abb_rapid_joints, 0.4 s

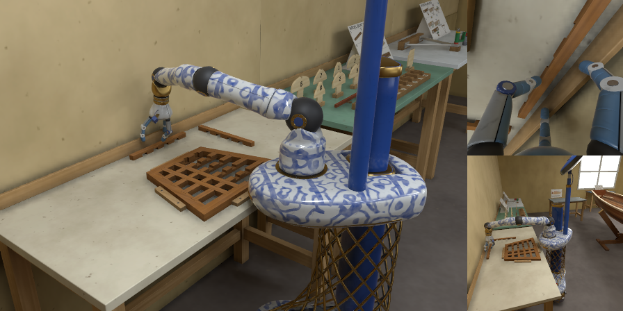R joints 33 76 -52 45 55 70 -23, 488 -515 50, 9 -9 -99, 68 -72 13, 84, tips 0 -16 147, 58 33 146, -58 33 146. Torso joints 593. Base. Camera 472 1311 791, -14 -90 -42, -99 16 -1
MoveAbsJ [33.3,75.6,-52.4,44.8,55.4,69.5,-23.0], vmax, fine, tool0;
g_MoveTo 84.2;
Set_thumb [0.0,-15.6,146.6];
Set_index [58.4,33.5,146.3];
Set_middle [-58.5,33.4,146.2];
Set_torso [592.9];
Set_base [0.0,0.0,0.0];

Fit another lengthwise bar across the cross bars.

MoveAbsJ [34.3,78.4,-50.9,43.5,55.7,67.2,-23.3], vmax, fine, tool0;
Set_thumb [0.0,-15.5,146.5];
Set_index [58.8,33.8,146.5];
Set_middle [-58.2,33.3,146.3];
Set_base [-0.1,-0.2,0.0];
